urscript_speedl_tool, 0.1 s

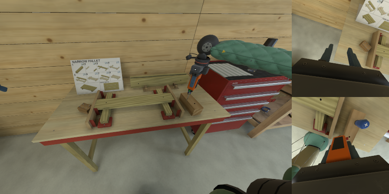R 291 311 509, 0 100 -1, 73 0 69, 42. L -674 251 357, -12 84 53, 97 -1 23, 46. Base. Head -9 39. Camera 553, 0 63 77, 100 0 0

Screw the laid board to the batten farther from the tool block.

speedl(in_tool([0.155, -0.185, 0.001, -0.01, -0.01, 0.14]), a=5) # right
rq_move(181) # right
speedl(in_tool([-0.001, -0.006, 0.004, 0.00, 0.00, 0.00]), a=5) # left
rq_move(149) # left
set_base([0.000, 0.000, 0.00])
set_head([0.00, 0.00])
